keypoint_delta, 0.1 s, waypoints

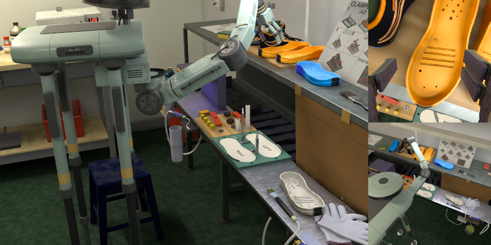R 371 434 1969, 41 89 20, 59 -9 -80, 92. Base. Camera 859, -2 38 92, 100 5 0

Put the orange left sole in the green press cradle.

R551499506523489511491505490 B500501500
